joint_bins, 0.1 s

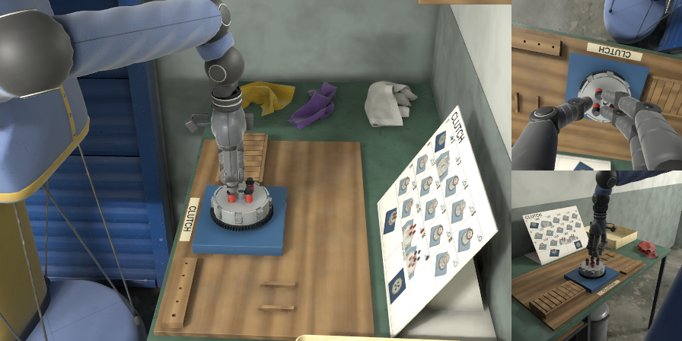R joints 122 34 -112 121 -73 20 67, 647 -126 946, 1 1 -100, -30 95 0, 13, tips 0 -18 176, 15 17 178, -15 16 178. Torso joints 554. Base. Camera 1049 -1318 1805, -23 80 -56, 96 26 -3

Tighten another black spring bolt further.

130 126 125 126 130 130 92 22 128 128 128 128 128 128 128 128 128 128 128 128 128
